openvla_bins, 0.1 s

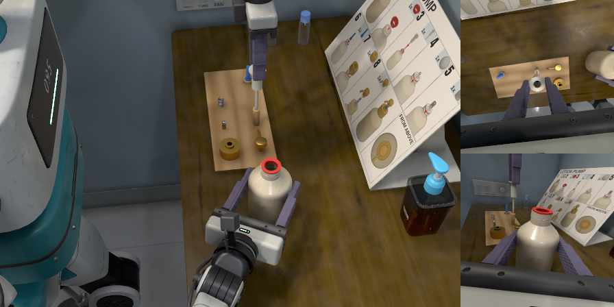R 77 54 1070, 36 -60 72, 93 27 -24, 79. L 53 -170 1127, 3 64 77, 11 76 -64, 34. Base. Camera 926, -2 -64 -76

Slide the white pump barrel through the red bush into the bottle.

128 128 128 128 128 128 145 128 127 113 128 128 128 58 128 128 128
